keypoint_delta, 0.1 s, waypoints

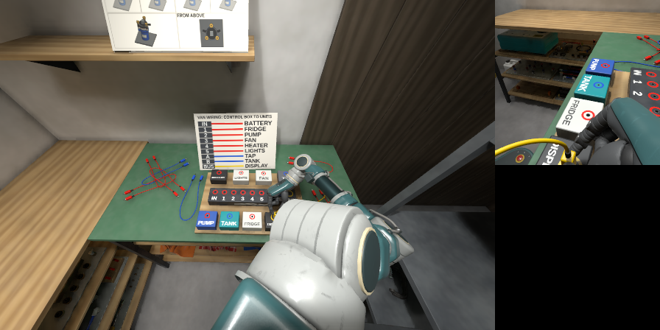R 114 632 294, -4 79 -62, -100 -4 2, 2, tips 16 35 124, 16 58 125, 7 45 63, -10 43 56, -22 42 51. Base. Head -54 49. Camera 1521, 0 76 65, 100 0 0

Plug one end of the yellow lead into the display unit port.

R500507498498500501507500501t504531485i507468483m500500500r500500500l501499500 B500500500 E503500
